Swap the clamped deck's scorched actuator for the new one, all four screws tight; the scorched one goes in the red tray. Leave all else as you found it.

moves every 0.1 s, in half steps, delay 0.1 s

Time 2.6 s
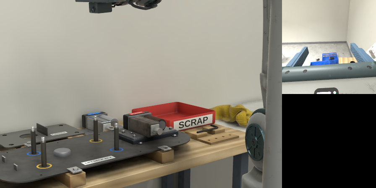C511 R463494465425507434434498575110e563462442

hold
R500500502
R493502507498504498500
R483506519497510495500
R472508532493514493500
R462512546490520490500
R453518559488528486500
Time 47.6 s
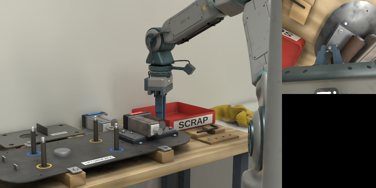C511 R517581577500600500467500406016e570491515

R496500499500508500500
hold
hold
R500506500500500500497
R500514500
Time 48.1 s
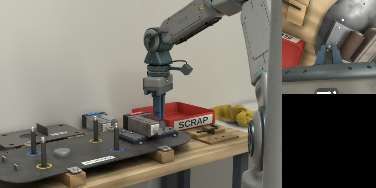C511 R516581577500600500460500408016e568491514

R500516498
R500510498
R500506498
R500504500500500502487
hold
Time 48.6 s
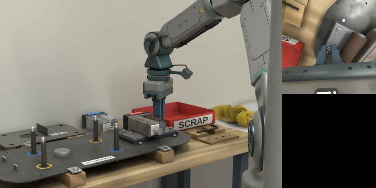C511 R516584577500600500460500408009e568491515

R500502500500492500500
R500502500500450500500
R500502500500404500500
R500502500500382500500
R500502502500378500500e537530522
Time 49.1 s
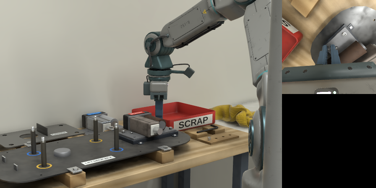C511 R516584577500600500505500400009e571493516

R500502502500376500500
R500502502500376502500
R500502502500376500500
R500502500500376500500
R500502500500374500500
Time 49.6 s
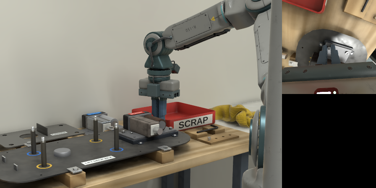C511 R516584577500600500592500460009e579500521

R500504500500374502500e531540521
R500504502498376502500
R500504502498376500500
R500504502500376500500
R500504502500376502500
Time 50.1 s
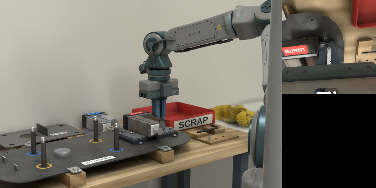C511 R516584577501600500575500566009e585509526

R500504502500376502500e522540516
R500504502500376502500
R500504502500376502500
R500504502500376502500
R500504502500376502500e514538515
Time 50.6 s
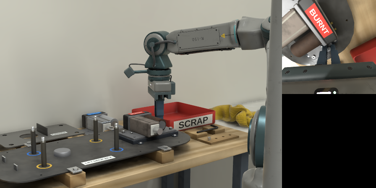C511 R517584577500600500473500596009e590517530

R500504502500376500500
R500504502500376500500
R500504502500376500500e506534511
R500504502500376502500
R500504502500376502500
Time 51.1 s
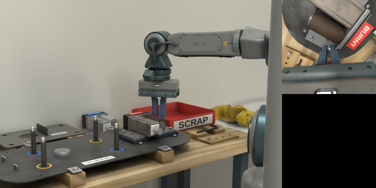C511 R517584577500600500402500518009e592525532

R500504502500376500500
R500504502500392500510e501528508
R500502502500474500504
R500498502500566500500
R500494500500612500500
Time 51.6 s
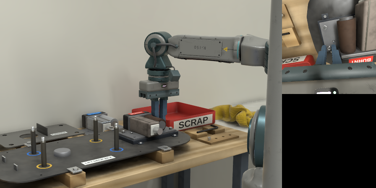C511 R517584578500600500411500455013e593531534

R500498500500622500500e497476493
R500500500500624498500
R500500498500624498500
R500498500502622500500e495474491
R502500500502622500500
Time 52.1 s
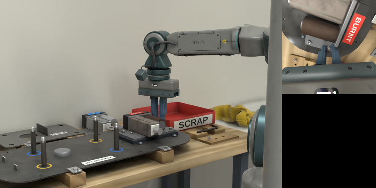C511 R516583577501600500420500560013e591523532

R502500500500624500500
R498498498500624500500
R500498500500624500500e490470488
R500500500500622500500
R500500500500622500500
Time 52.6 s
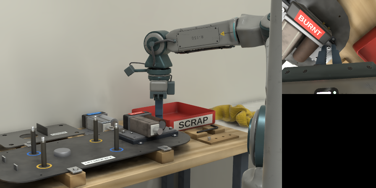C511 R517583577500600500520500598013e589515529

R500500500500622500500
R500498500500624500500e484470485
R500498500500624500500
R500500500500622498500
R500500500500622498500
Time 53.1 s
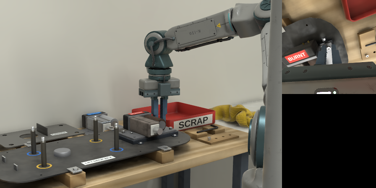C511 R517583577500600500597500525013e585507525

R500500500500622500500
R500498500500622500500e478472484
R500498500500624500500
R500500500500624500500
R500500498500622498500
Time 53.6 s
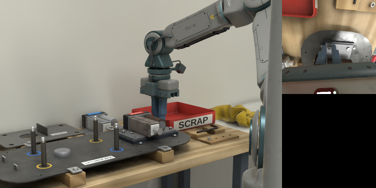C511 R516583577499600500564500423013e578498520

R500498498500622498500
R500498500500622500500e472478483
R500500500500614500500
R500504500500572500500
R498504500500528500500
